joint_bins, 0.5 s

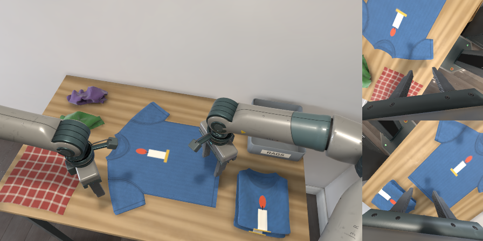R joints 106 32 -109 112 -81 75 -50, 551 -129 174, 0 0 -100, 80 60 0, 65. L joints 108 48 -111 137 93 -77 33, 424 214 164, -1 0 -100, -80 -60 0, 65. Torso joints 704. Base. Camera 143 -81 961, 58 8 -81, 17 -98 2

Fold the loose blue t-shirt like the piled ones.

116 134 112 145 103 112 196 104 108 109 118 127 99 139 100 104 130 128 128 128
